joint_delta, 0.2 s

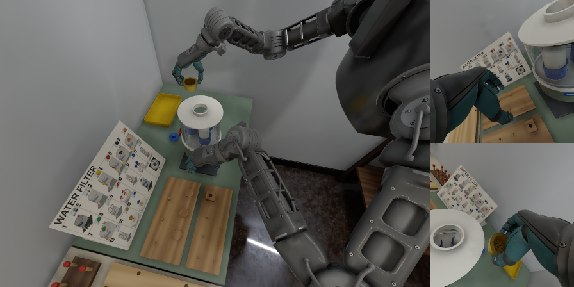R joints 42 22 -40 106 29 -88 27, 570 -73 1158, 1 -1 -100, 94 33 1, 52, tips 15 12 124, 21 79 125, 3 79 125, -12 73 122. L joints 28 58 -56 128 20 -76 69, 449 208 1034, 0 0 -100, -100 -9 0, 60, tips 15 -9 125, 21 -84 125, 4 -84 125, -12 -85 122. Torso joints 532. Base. Camera 374 519 1638, 8 -56 -82, -98 -19 3

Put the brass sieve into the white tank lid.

R514461474523504467505485t500512499i500494500m500494499r500500500 L500500500500500500500499t500501500i500500500m500499500r500500500 B500500500
